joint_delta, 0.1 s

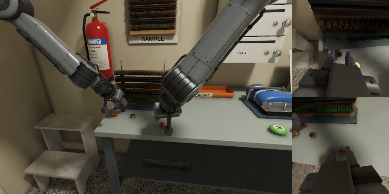R joints -29 20 -71 65 51 0 33, 41 -125 55, 64 17 -74, 26 -97 0, 36. L joints -18 20 -71 70 44 -11 32, 156 93 56, 64 -17 -75, -26 -97 0, 36. Torso joints 691. Base. Camera -514 -140 402, 90 14 -41, 14 -99 -3

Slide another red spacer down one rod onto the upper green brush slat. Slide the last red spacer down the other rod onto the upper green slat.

R510487506475489506508500 L510487506472489509509500
